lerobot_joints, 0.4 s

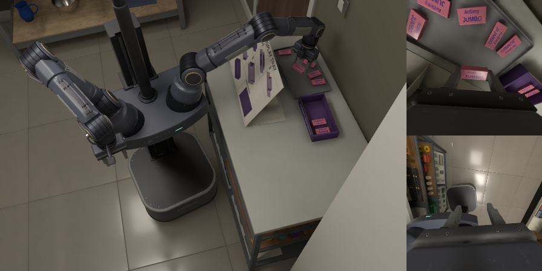R joints -9 -5 2 117 -20 73 18, 317 -226 283, 0 0 -100, 0 -100 0, 60. L joints 67 40 -30 63 23 74 11, 137 710 92, 6 -19 -98, 96 29 0, 61. Torso joints 580. Base. Camera 1081 -146 1545, -48 17 -86, 43 90 -6
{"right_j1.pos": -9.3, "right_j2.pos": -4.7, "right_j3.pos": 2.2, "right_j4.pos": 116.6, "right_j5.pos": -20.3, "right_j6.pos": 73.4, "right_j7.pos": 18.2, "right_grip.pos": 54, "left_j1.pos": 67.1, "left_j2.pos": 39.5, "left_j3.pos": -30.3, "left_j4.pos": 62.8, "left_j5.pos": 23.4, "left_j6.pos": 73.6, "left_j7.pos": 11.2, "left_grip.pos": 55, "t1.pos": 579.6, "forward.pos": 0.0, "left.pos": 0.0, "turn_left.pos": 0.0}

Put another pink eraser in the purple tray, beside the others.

{"right_j1.pos": -9.3, "right_j2.pos": -4.7, "right_j3.pos": 2.2, "right_j4.pos": 116.6, "right_j5.pos": -20.3, "right_j6.pos": 73.4, "right_j7.pos": 18.2, "right_grip.pos": 54, "left_j1.pos": 58.8, "left_j2.pos": 38.8, "left_j3.pos": -32.3, "left_j4.pos": 66.0, "left_j5.pos": 27.0, "left_j6.pos": 70.1, "left_j7.pos": 32.7, "left_grip.pos": 45, "t1.pos": 579.6, "forward.pos": -0.1, "left.pos": 0.1, "turn_left.pos": 0.0}
